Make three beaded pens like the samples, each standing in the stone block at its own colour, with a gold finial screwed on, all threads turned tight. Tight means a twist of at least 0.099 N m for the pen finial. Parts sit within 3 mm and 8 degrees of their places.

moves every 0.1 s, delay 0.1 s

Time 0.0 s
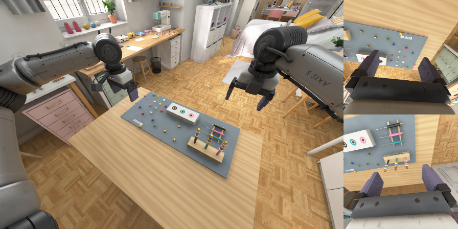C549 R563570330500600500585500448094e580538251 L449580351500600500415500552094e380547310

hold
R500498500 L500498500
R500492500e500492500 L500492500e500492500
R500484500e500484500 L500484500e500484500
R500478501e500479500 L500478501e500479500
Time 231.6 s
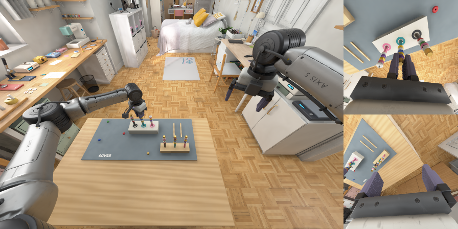C549 R564575328500600500585500447094e580543250 L451640369499600500431500572013e387585318

L500500500500556500500
L501500500500556500500
L501500500500555500500
L500500500500555500500e500498500
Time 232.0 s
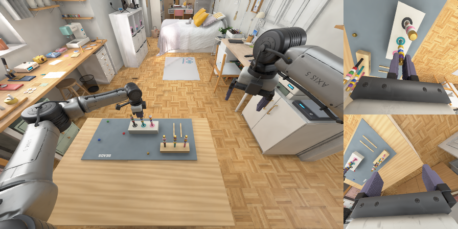C549 R564575328500600500585500447094e580543250 L451640369500600500507500600013e387585318

L500500500500555500500
L500500500500555499500
L500500500500556500500
L500500500500556500500e501497501
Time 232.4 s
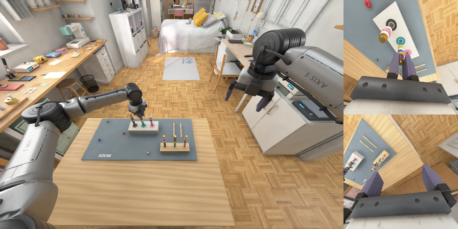C549 R564575328500600500585500447094e581543250 L450640369500600500578500563013e387585318

L501500500500556500500
L500500500500555500500
L500500500500555500500
L500500500500555499500
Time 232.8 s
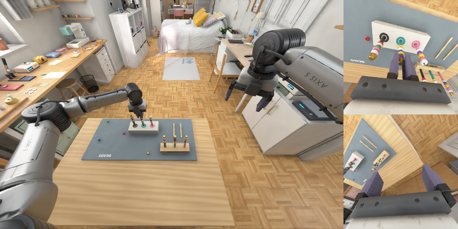C549 R564575328500600500585500447094e581543250 L451640369500600500599500484013e387585318

L500500500500551499510e499497500
L500500500500532500508
L500500500500512500500
hold
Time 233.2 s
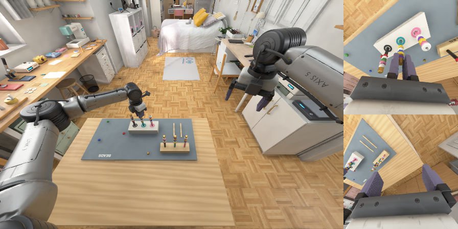C549 R564575328500600500585500447094e580543250 L451640369500600500573500431013e387584318

hold
hold
L500500500500496500500
L500500500500477500500
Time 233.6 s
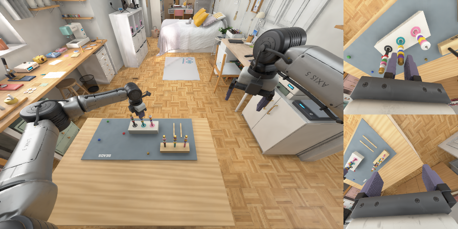C549 R564575328500600500585500447094e580543250 L451640369500600500572500431021e387584318

L500500500500456500500
L500500500500446500500
L500500500500445500500e500499500
L500499500500444500500
